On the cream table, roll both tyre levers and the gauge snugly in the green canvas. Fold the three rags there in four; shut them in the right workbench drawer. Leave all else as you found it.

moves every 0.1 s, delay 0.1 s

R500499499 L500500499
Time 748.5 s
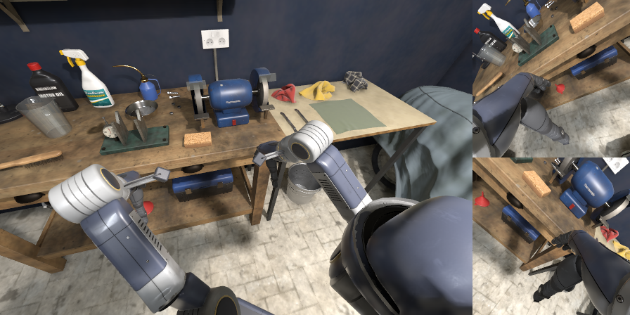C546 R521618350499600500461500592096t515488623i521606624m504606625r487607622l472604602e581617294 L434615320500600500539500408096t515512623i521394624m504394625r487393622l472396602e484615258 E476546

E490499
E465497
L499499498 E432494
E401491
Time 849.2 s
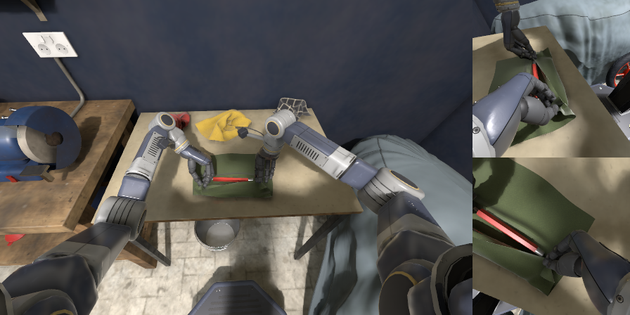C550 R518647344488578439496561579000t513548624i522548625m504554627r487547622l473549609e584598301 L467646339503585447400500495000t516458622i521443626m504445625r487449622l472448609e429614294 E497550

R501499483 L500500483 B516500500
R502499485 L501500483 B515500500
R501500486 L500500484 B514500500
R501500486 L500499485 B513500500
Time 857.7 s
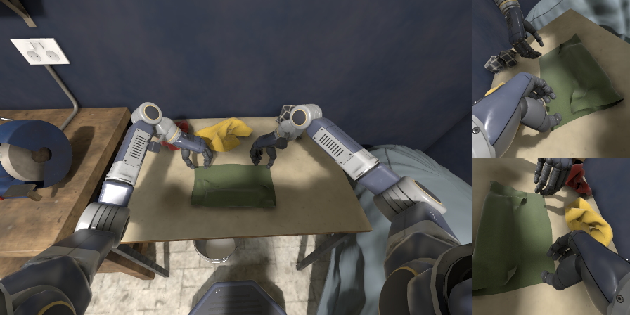C550 R522639359503598483412511546030t515524624i521569625m504570625r487570621l472572609e590598297 L463639357505599488401504489030t515476624i521431625m504431625r487430622l472428609e420612292 E497550

R501501503505485503500 L500501504504502501500
R501501503505484503500 L500501505503502500500
R501501504505484504500 L500501504503502500500
R501501504505484504500 L501500504504502500500
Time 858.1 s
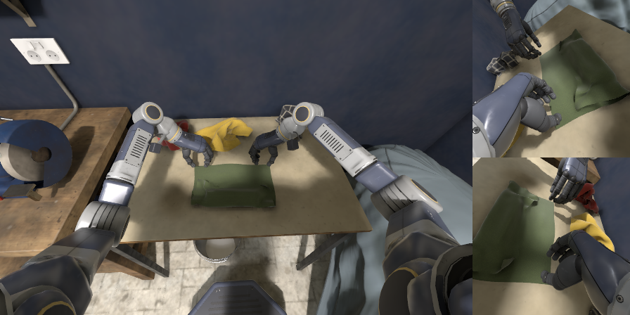C550 R522639361500600492402502521030t515524624i521569625m504570625r487570621l472572609e588598299 L464640360504600494400504493030t515476624i521431625m504431625r487430622l472428609e420612293 E497550

R501501503505484503500 L501501504504501500500
R502500503506485503500e495495507 L500501504504501500500
R502503503505486503500 L500504504503502500500
R501516502503491502500 L500516502502501500500
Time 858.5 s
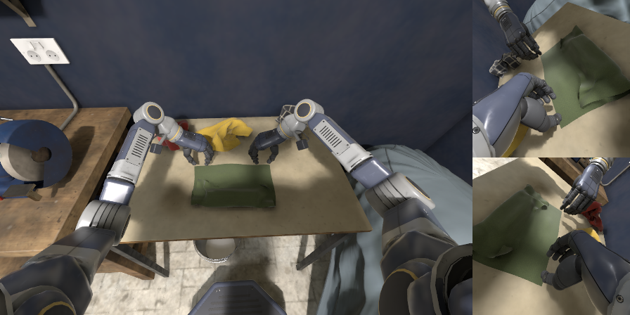C550 R523641363497600500400497498030t515524624i521569625m504570625r487570621l472572609e586597301 L464641362504600499400504495030t515476624i521431625m504431625r487430622l472428609e420612293 E497550

R500528500 L500527500
R500521499 L500521498
hold
L500499499
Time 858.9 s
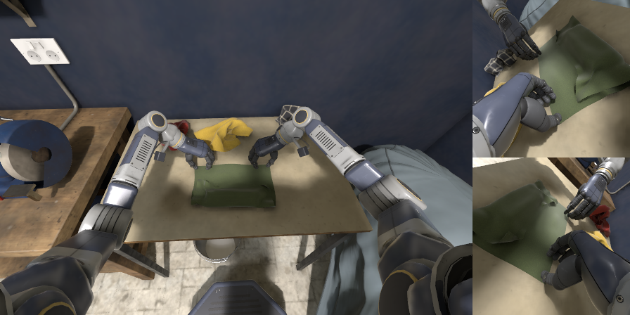C550 R523649364496600500400496495030t515524624i521569625m504570625r487570621l472572609e584601300 L464649362504600500400504495030t515476624i521431625m504431625r487430622l472428609e421614291 E497550

R500499498
hold
hold
hold
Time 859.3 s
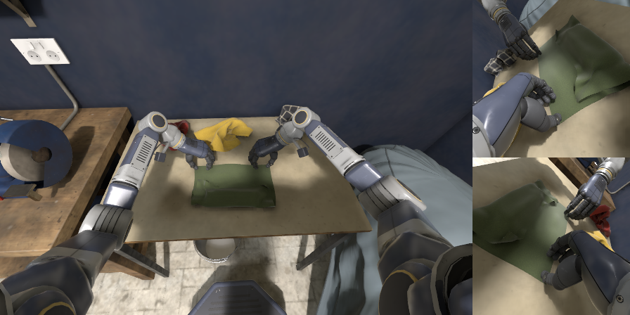C550 R523649364496600500400496495030t515524624i521569625m504570625r487570621l472572609e584601300 L464649362504600500400504495030t515476624i521431625m504431625r487430622l472428609e421614291 E497550

hold
hold
L500499499
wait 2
R499500498 L501500498
R498502497500499499500 L501502497500500501500e497499500
R498503496 L501503497
R498502496500500499500 L501502498501500501500
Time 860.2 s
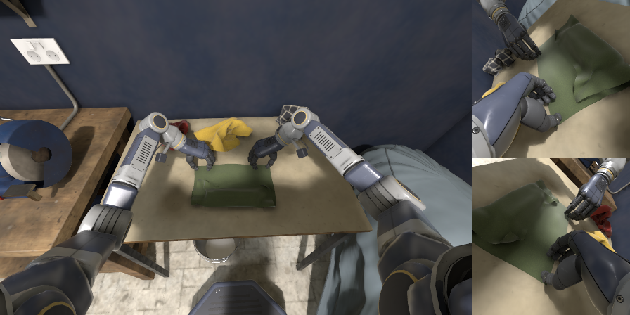C550 R522649363497600500400497495030t515524624i521569625m504570625r487570621l472572609e584601300 L464649362503600500400503495030t515476624i521431625m504431625r487430622l472428609e421614291 E497550

hold
hold
hold
Rt500504500i500495500m500495500r500495500l500495500 Lt500494500i500505500m500505500r500505500l500505500
R499501499 L501501499
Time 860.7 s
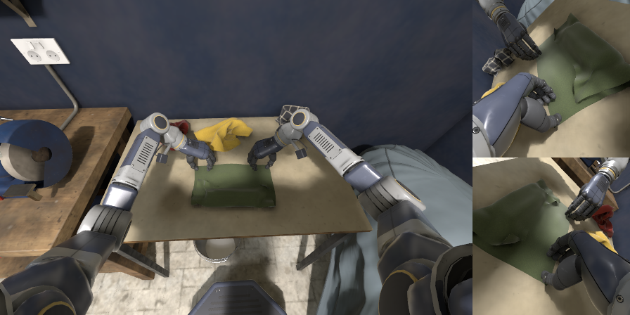C550 R522650363498600500400498495027t515525624i521567625m504567625r487567622l472569609e584601300 L464649362502600501400502495027t515475625i521433625m504433625r487433622l472431609e421614291 E497550

Ri500495500m500495500r500495500l500495500 L502501499t500494500i500505500m500505500r500506500l500505500
R498501499t500504500i500495500m500495500r500495500l500495500 Lt500494500i500505500m500505500r500506500l500506500
Ri500495500m500495500r500495500l500495500 L502501499t501495500i500505500m500505500r500506500l500506500
R498501499t500503500i500495500m500495500r500495500l500495500 Lt501494500i500505500m500505500r500506500l500506500
